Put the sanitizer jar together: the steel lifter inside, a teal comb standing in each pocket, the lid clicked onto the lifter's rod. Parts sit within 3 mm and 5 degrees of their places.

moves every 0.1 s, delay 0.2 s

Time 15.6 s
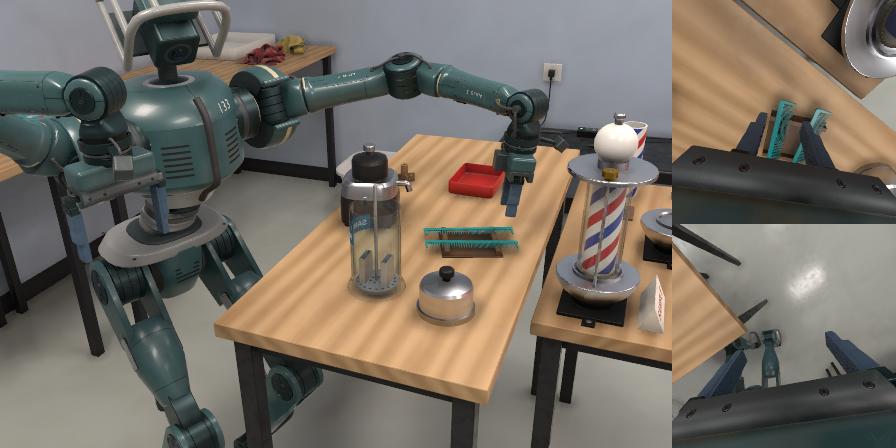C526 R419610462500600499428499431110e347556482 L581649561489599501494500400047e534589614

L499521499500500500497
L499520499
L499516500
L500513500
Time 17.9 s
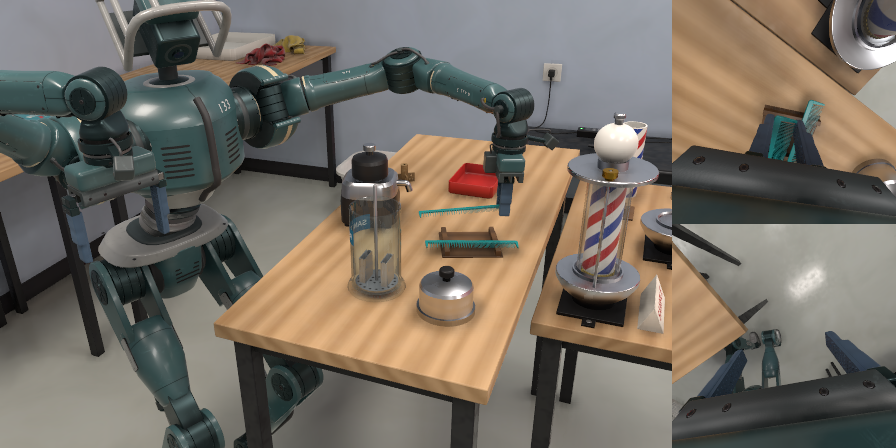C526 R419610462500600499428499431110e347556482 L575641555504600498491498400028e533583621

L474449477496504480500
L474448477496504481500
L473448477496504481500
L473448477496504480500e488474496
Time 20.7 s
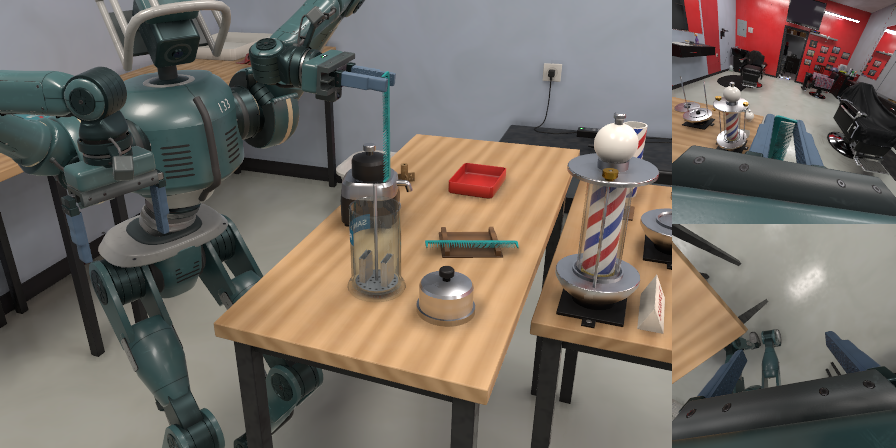C526 R419610462500600499428499431110e347556482 L517569513591510459459499409028e503542598

L500541500
L500542500
L500542500
L500539500
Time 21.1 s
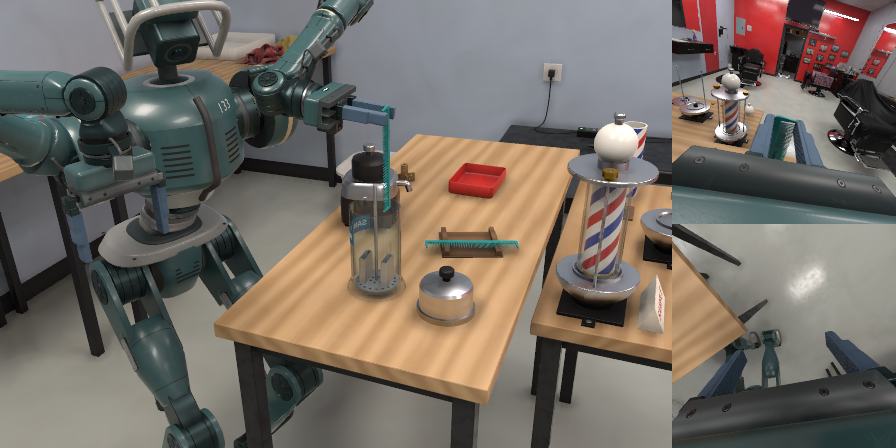C526 R419610462500600499428499431110e347556482 L517585514590510458458499409028e505547591

L500536500
L500531500
L500526500
L500523500
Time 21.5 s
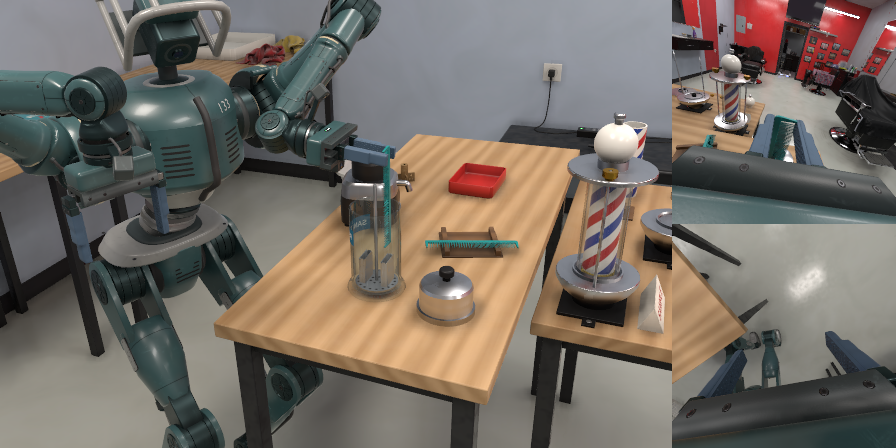C526 R419610462500600499428499431110e347556482 L517602513590510458458498409028e507553583

L500522500
L500520500
L500516500
L500513500
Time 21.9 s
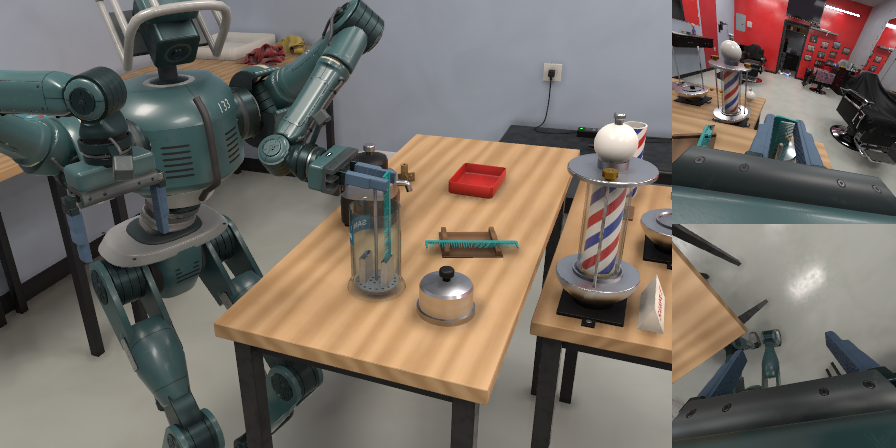C526 R419610462500600499428499431110e347556482 L517611513590510458458498409028e508558577

L500510500
L500506500
hold
hold
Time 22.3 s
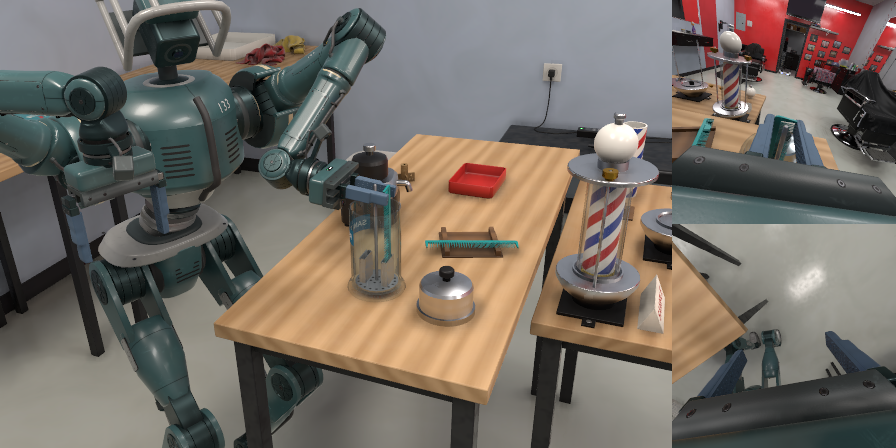C526 R419610462500600499428499431110e347556482 L517617513590510458458498409028e508561575

L500500500500500500513
hold
hold
hold
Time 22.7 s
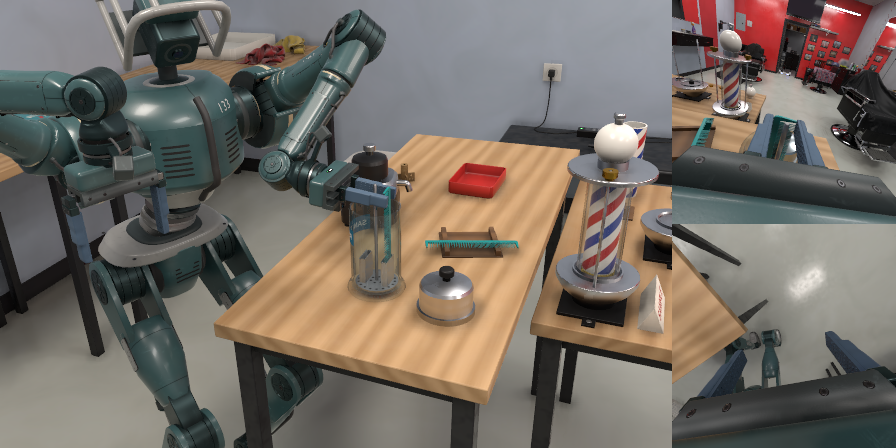C526 R419610462500600499428499431110e347556482 L517617513590510458458498409039e508561575

L499499500
L496496502
L492491504
L488482507500500501500
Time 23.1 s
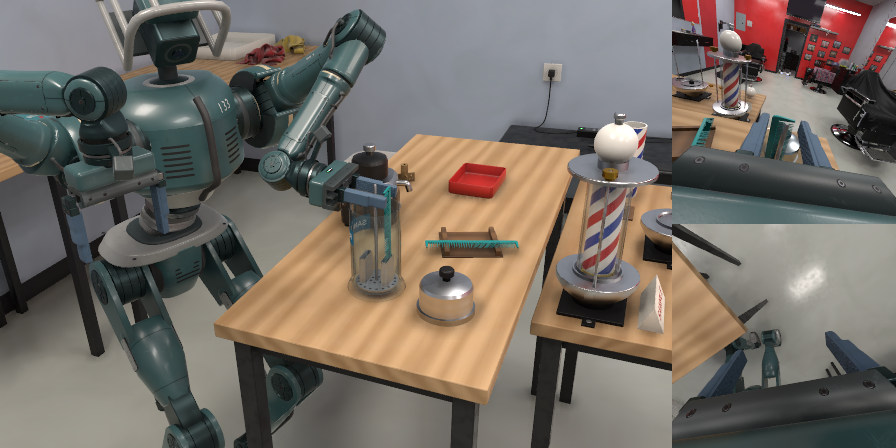C526 R419610462500600499428499431110e347556482 L517616514590510458458498409041e508560575

L489475510501499504500
L510474515503497513500
L534478518505495522503
L548490521506495527500
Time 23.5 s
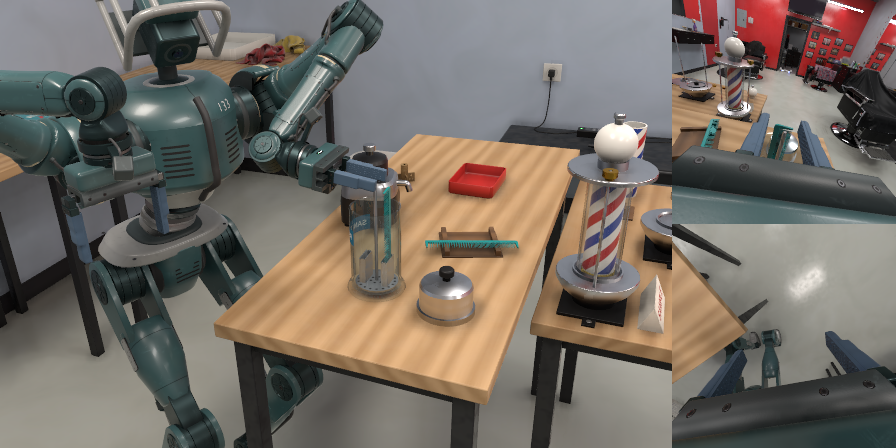C526 R418610462500600499428500431110e347556482 L515607518590519460460497409041e509554584

L551505522507495530500
L550521522507495530500
L548533521507495529503
L546539521507495527500
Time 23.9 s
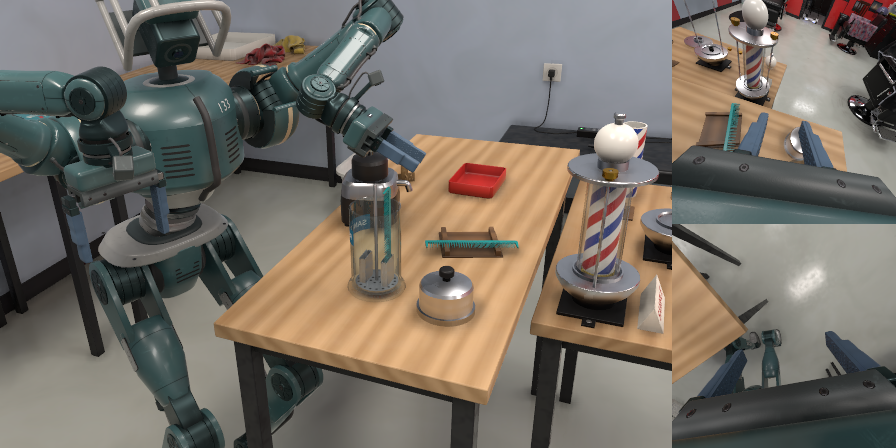C526 R419610462500600499428500431110e347556482 L536608526576558471469493405044e522559610

L545539521506495527500
L543539521506495527500
L542539521506495527500e510523501
L541539520507495526500e509523491
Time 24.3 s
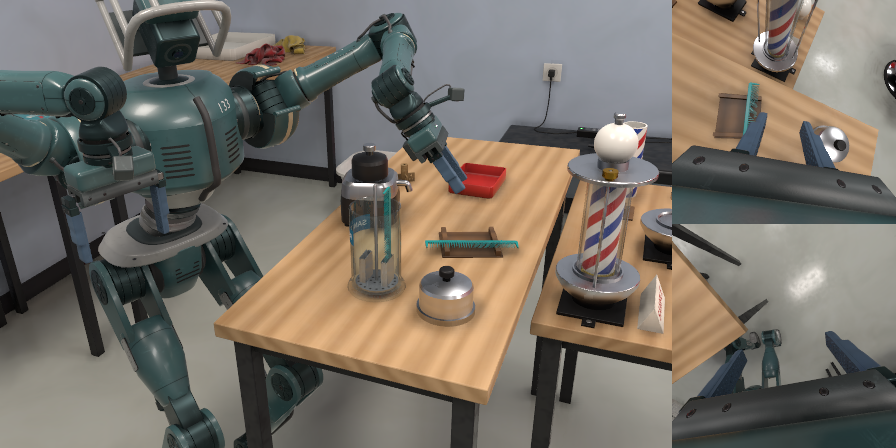C526 R419610462500600499428500431110e347556482 L556624534548586484479493402047e529571618

L540538520506495525500e509524482
L535534517505496522500
L529527514504497518500
L521519510503497513500
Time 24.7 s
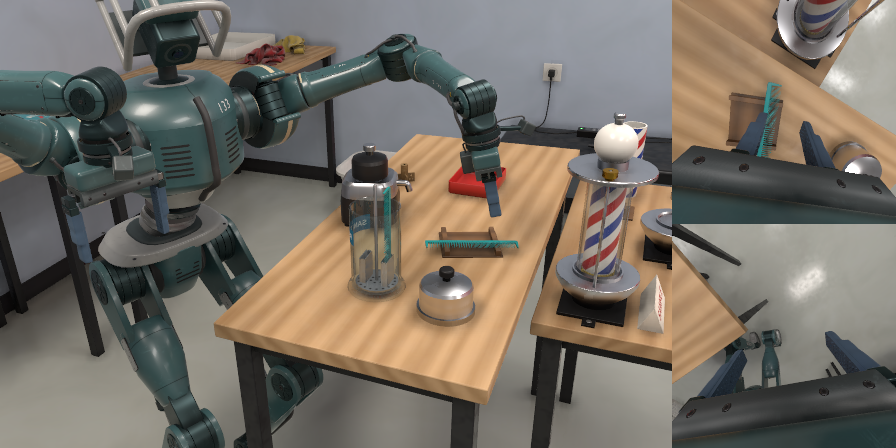C526 R419610462500600499428499431110e347556482 L573641542513599495488497401047e532581612

L514512507502498508500
L507505504501499504500
L502501501501500501500
L501500500
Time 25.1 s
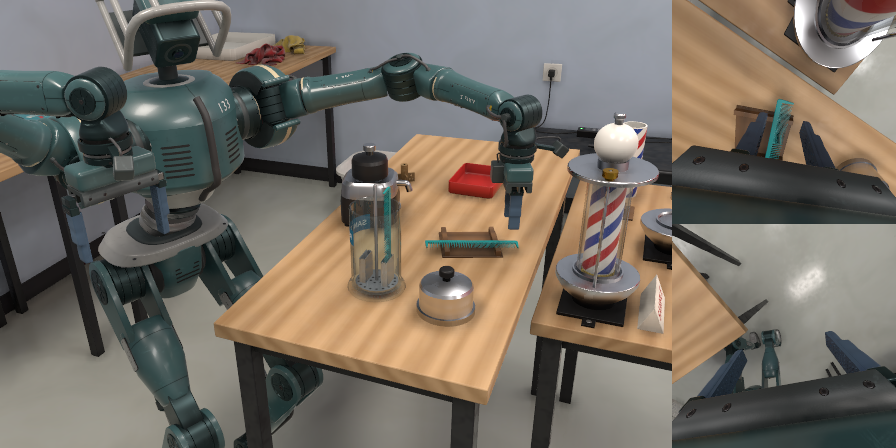C526 R419610462500600499428499431110e347556482 L579647545498600499491499400047e533588603

hold
hold
hold
L500504500
L501510499
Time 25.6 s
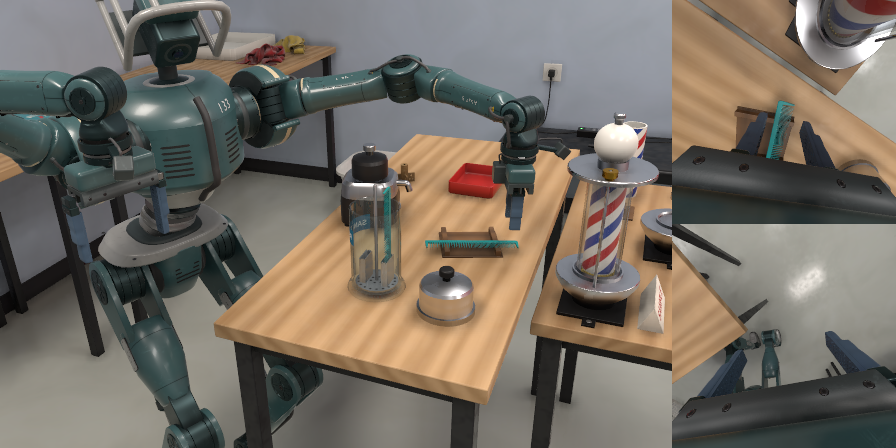C526 R419610462500600499428499431110e347556482 L580647545499600500491500400047e533588603

L501517499
L500521499500500500497
L500521500
L500520500500500500497
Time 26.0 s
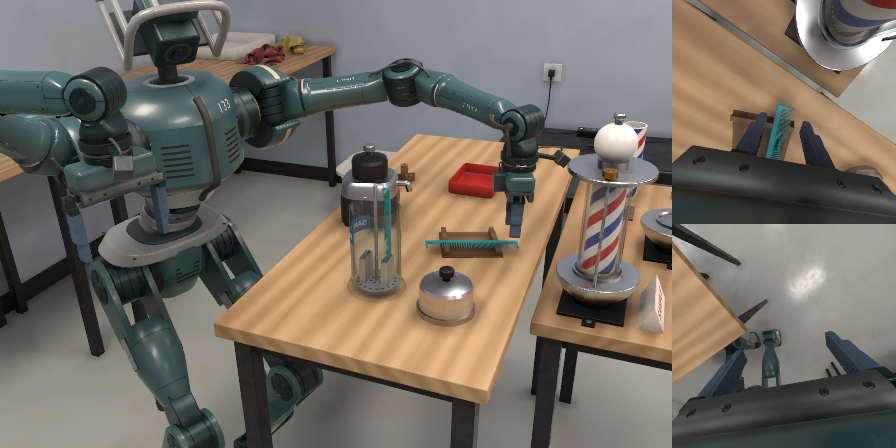C526 R419610462500600499428499431110e347556482 L580653544499600500491500400046e533591602

L500516500
L500513500
L500507500
hold
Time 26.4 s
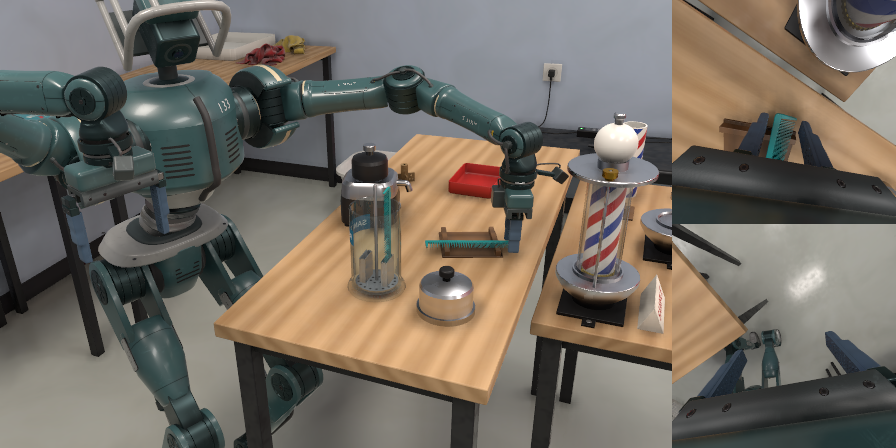C526 R419610462500600499428499431110e347556482 L580660544499600500491500400043e534594602

hold
L500500500500500500460
L500500500500500500460
L500500500500500500460
L500500500500500500467
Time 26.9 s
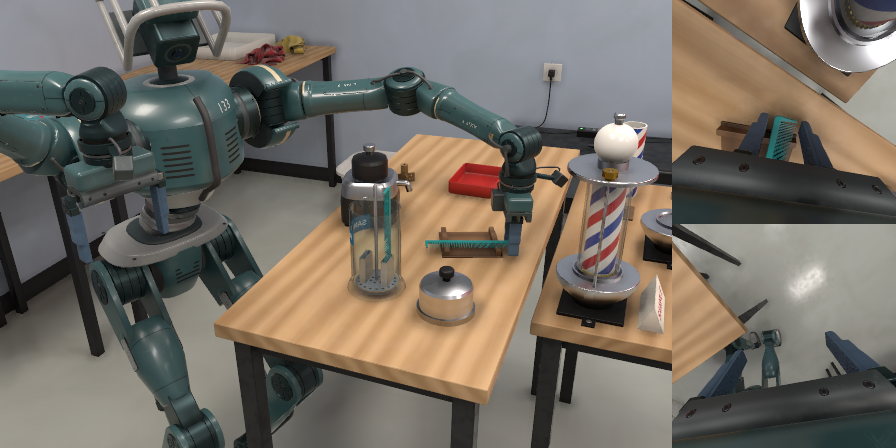C526 R419610462500600499428499431110e347556482 L580661544499600500491500400037e534594602

hold
hold
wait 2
L500494500
L499485500
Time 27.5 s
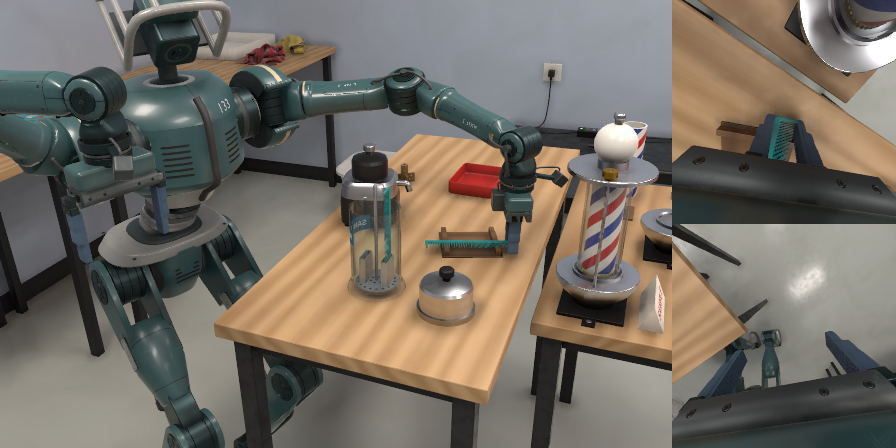C526 R419610462500600499428499431110e347556482 L580661544499600500491500400028e534594602

L497473498499500498500
L493464497499501495500
L485455493498502490500e496470522
L477449489496503485500e494465527
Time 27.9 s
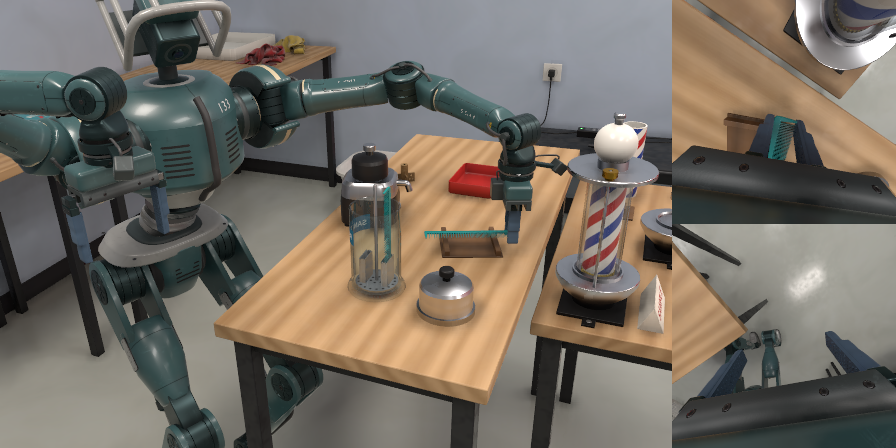C526 R419610462500600499428499431110e347556482 L578651544502600499490499400028e533589605

L473446488496503483500e491466526
L472446488496503482500e490469520
L471445487496503482500e488471516
L471444487496503482500
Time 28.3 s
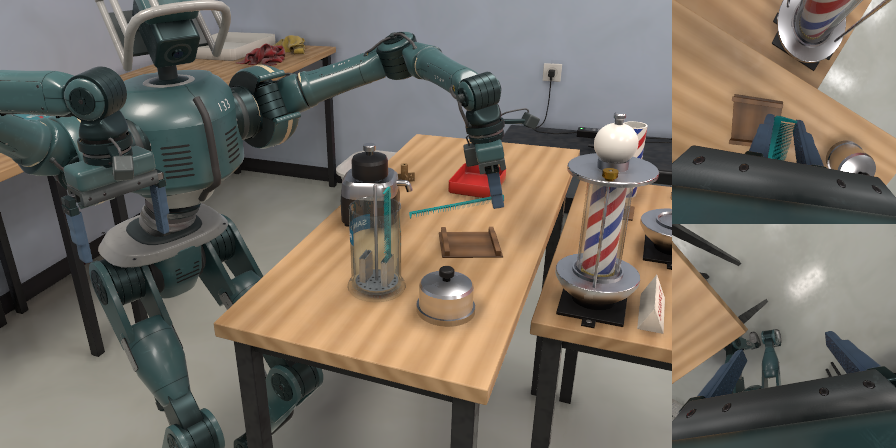C526 R419610462500600499428499431110e347556482 L568628540527596492485495401028e530575616

L471444487496503482500
L471444487496503482500
L471444487496503481500
L470444487495504481500e481472497
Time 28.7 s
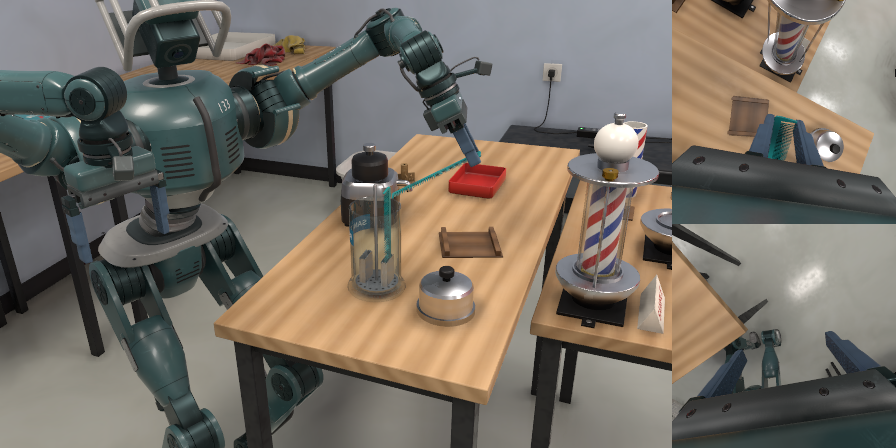C526 R419610462500600499428499431110e347556482 L555604535551584483479493402028e525563619

L470444486495504481500e479471496
L469444487496503481500
L466446485495503479500
L462452484494504476500
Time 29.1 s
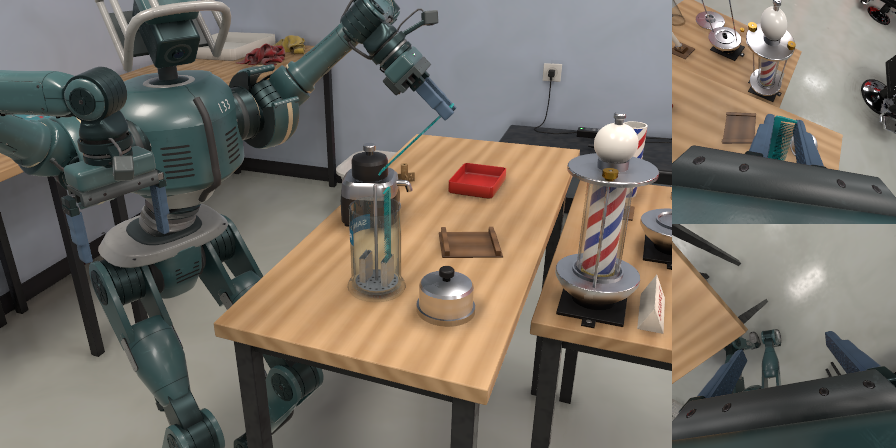C526 R419610462500600499428499431110e347556482 L542580530572565474472492404028e516551617

L456466481494505473500
L451481480494505471500
L453494481494505472500
L459501484494504476500e472484471
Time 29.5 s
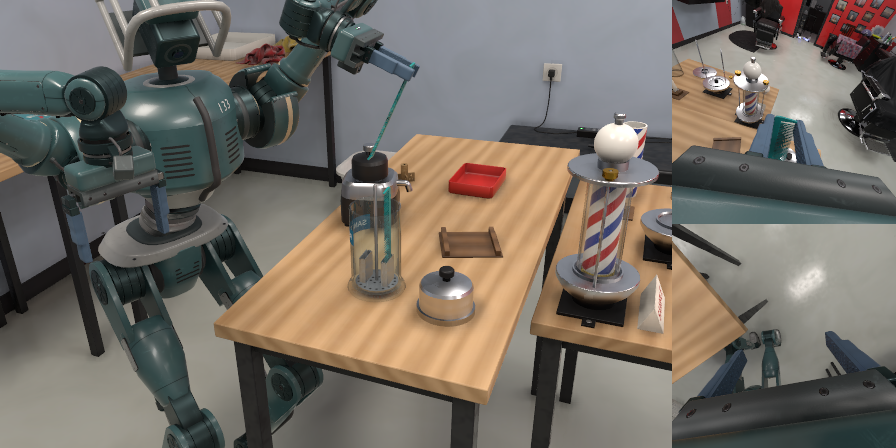C526 R419610462500600499428499431110e347556482 L523565523588530464464495407028e505541611

L470503488495503482500
L480502492497502488500
L491502496499501495500
L497501499
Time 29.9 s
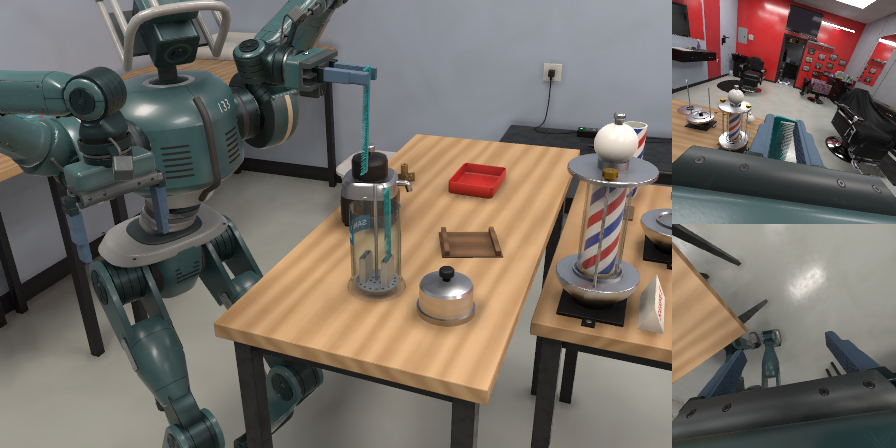C526 R419610462500600499428499431110e347556482 L509566518591502458458498409028e495537600

hold
hold
hold
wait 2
L500505500
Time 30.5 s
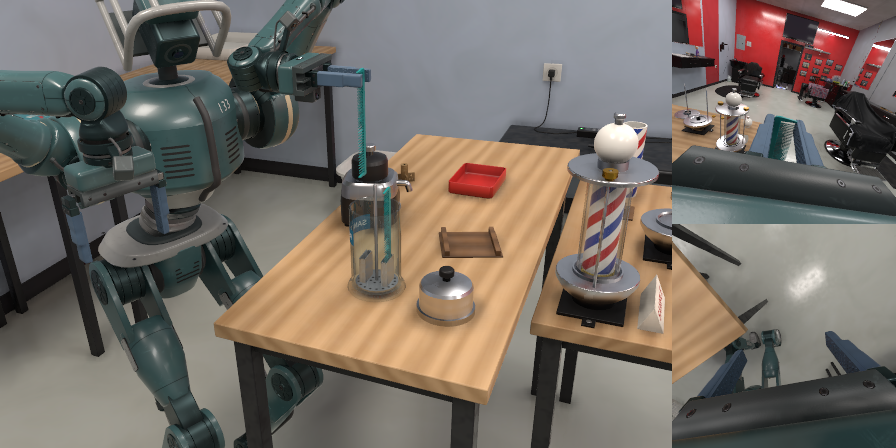C526 R419610462500600499428499431110e347556482 L508566518591501458458498409028e495536600

L501512501500500499500
L501523500
L500532500
L500538500
L500541500
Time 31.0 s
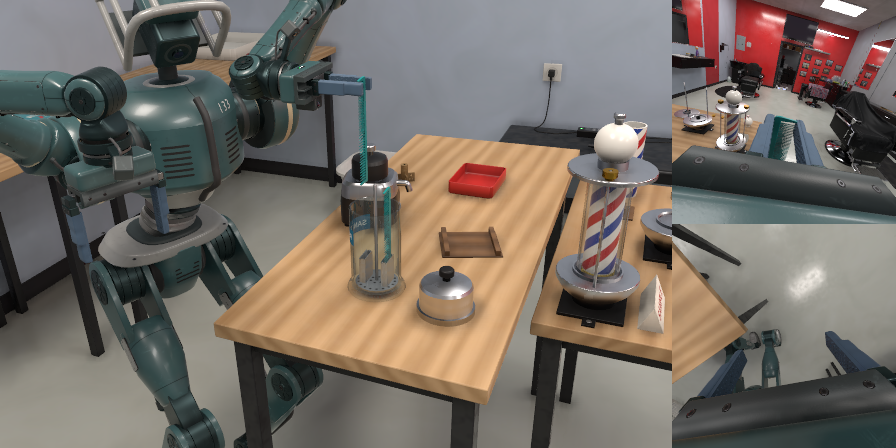C526 R419610462500600499428499431110e347556482 L508573518591500458458499409028e496538595

L500542500
L500542500
L500539500e491508474
L500535500e487506476
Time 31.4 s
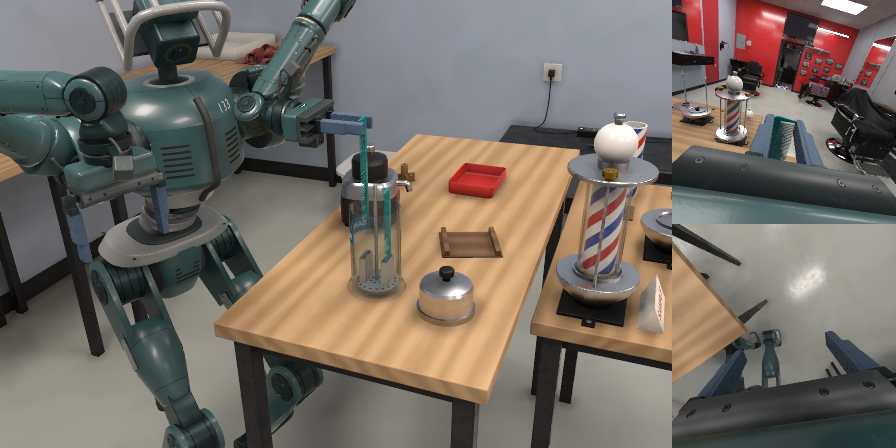C526 R419610462500600499428499431110e347556482 L508590518591500458458499409028e497544584

L499529500e493509479
L500525500
L501523500
L500523500
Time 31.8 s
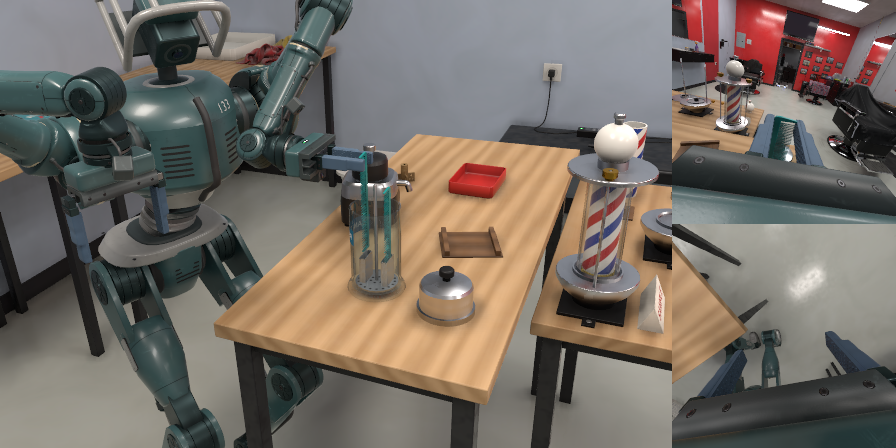C526 R419610462500600499428499431110e347556482 L508604518591500458458499409028e493548574

L500520500
L500516500e494506488
L500512500e490502490
L499509500e490500492
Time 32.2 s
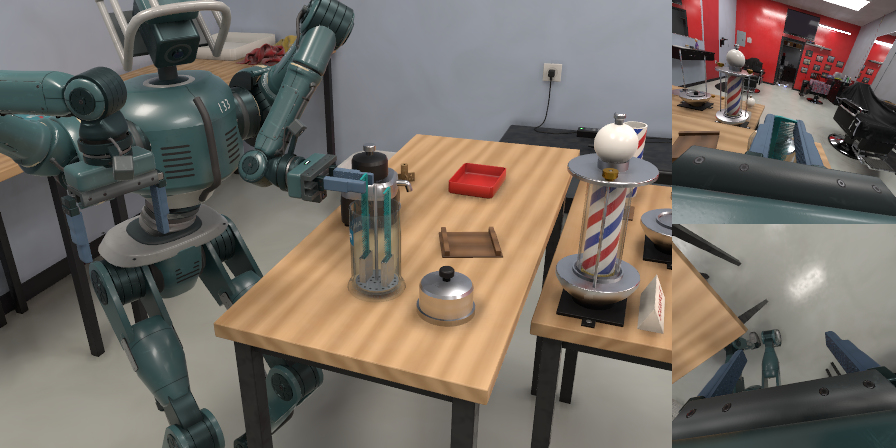C526 R419610462500600499428499431110e347556482 L508613518591500458458499409028e493553568

L500506500e494500496
hold
hold
hold
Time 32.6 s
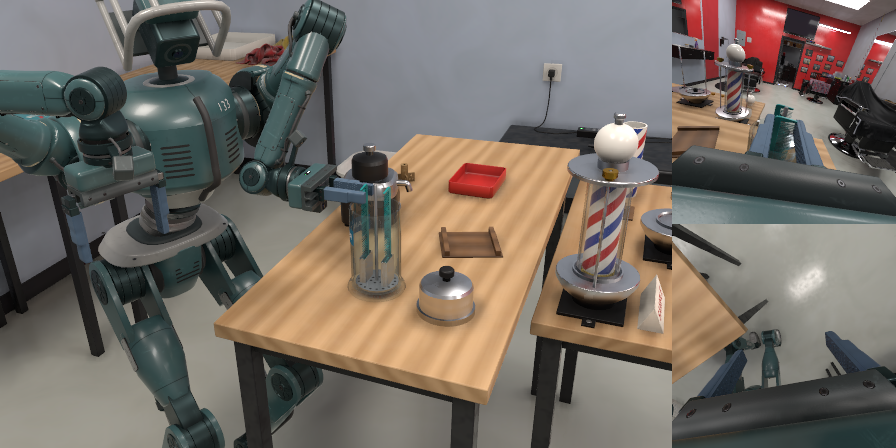C526 R419610462500600499428499431110e347556482 L508617518591500458458499409028e490553566

L500500500500500500513
hold
hold
hold
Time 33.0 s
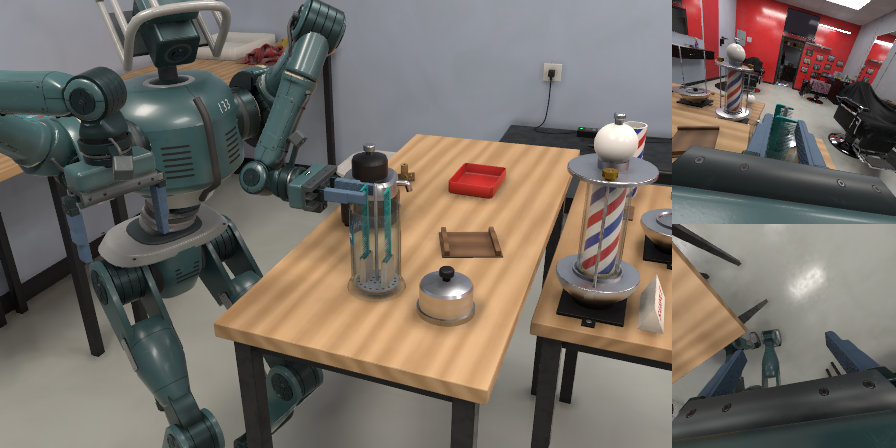C526 R419610462500600499428499431110e347556482 L508617518591501458458498409041e490553566

L497498501
L493494503
L489487504501500501500
L487478505501500504500
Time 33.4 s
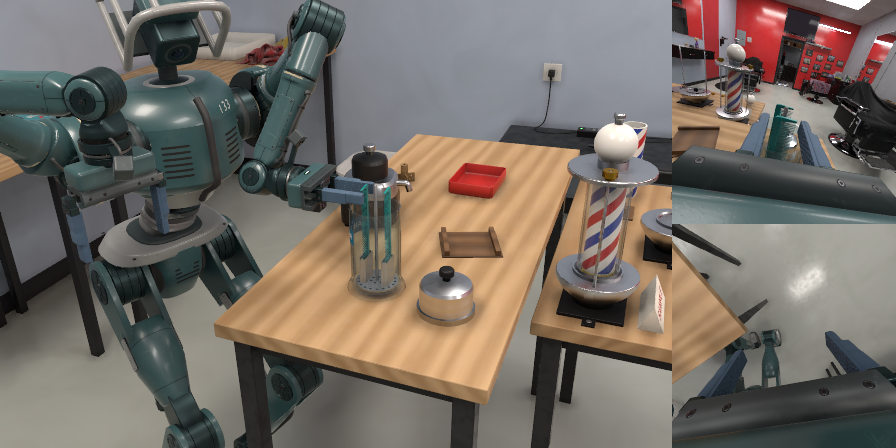C526 R419610462500600499428499431110e347556482 L507616518591501458458499409041e489552567

L497473500503499511504e503474535
L515471490507498521500
L529474483510498528506
L533483481511498531500
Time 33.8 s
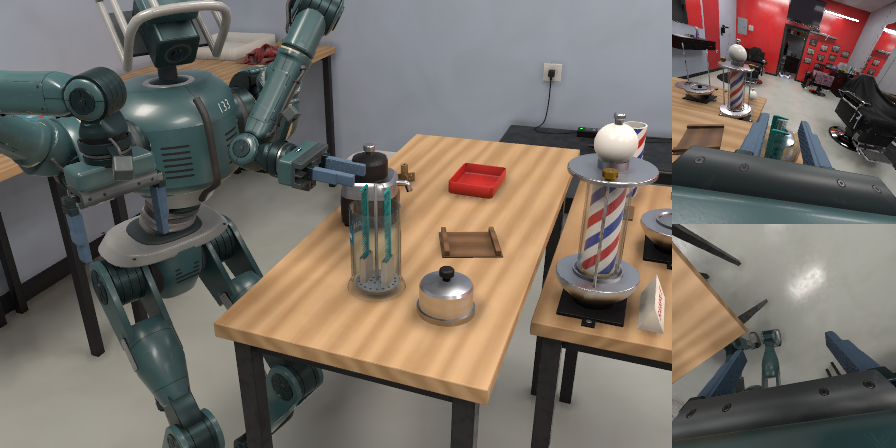C526 R418610462500600499428500431110e347556482 L506605518590518460460498409045e492543581

L532494480511499532503
L530502480511499532500
L530515481511499531504
L529530482511498531500
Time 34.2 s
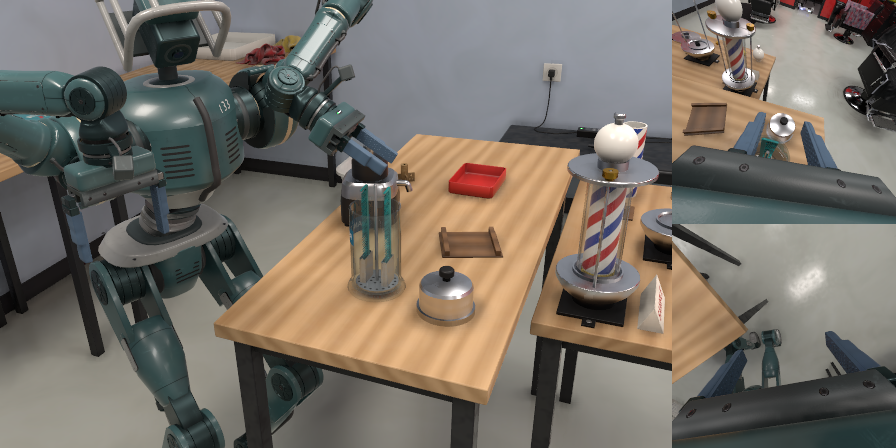C526 R419610462500600499428499431110e347556482 L520601509572563470464497407050e507547593

L529543482511498530500
L527550482510498530500
L525550484509498527500
L522544486508499524500
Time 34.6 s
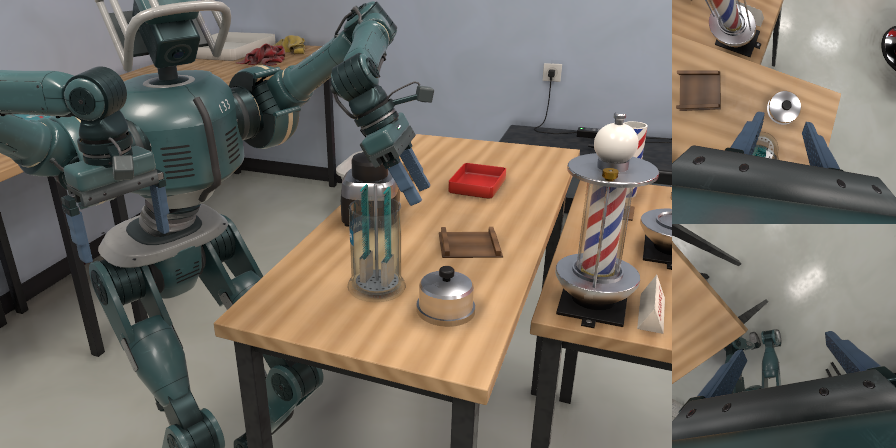C526 R419610462500600499428499431110e347556482 L531617501537592486468498405054e516564583

L516534489506499518500
L511523493504499512500
L507512496503500507500
L504504498501500503500
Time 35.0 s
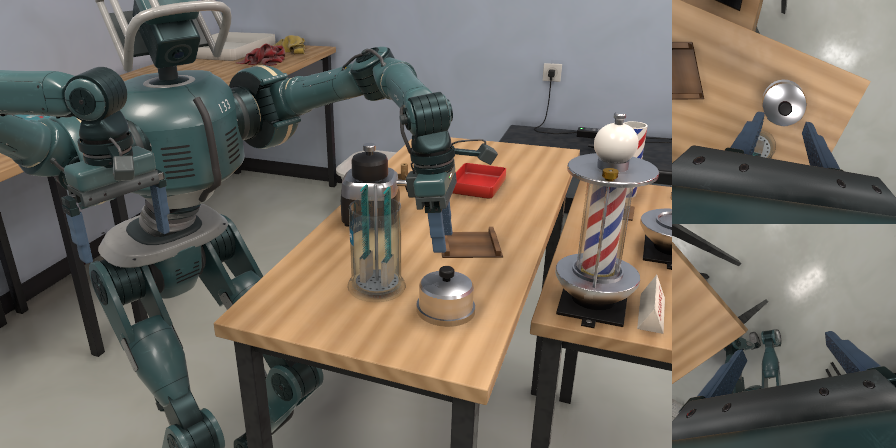C526 R419610462500600499428499431110e347556482 L538633495509600497470499405054e516580570

hold
hold
hold
hold
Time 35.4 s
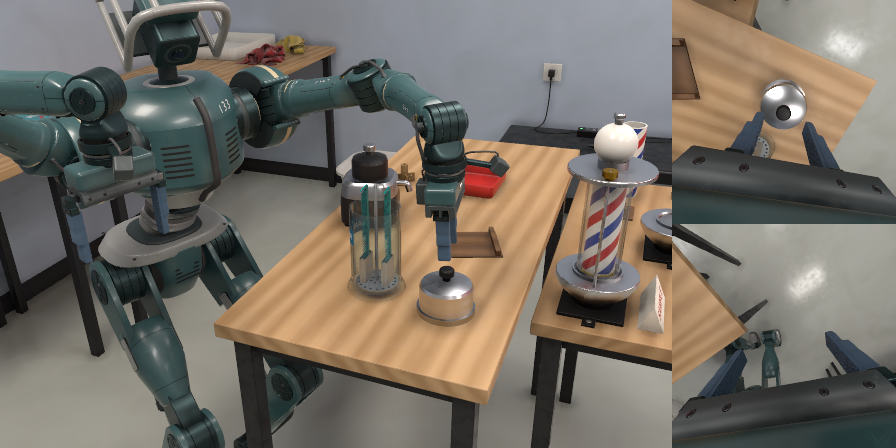C526 R419610462500600499428499431110e347556482 L539634495506600498470500405054e515582568

L500504500
L500510500500500500497
L500517500
L500520500500500500493
L500521500
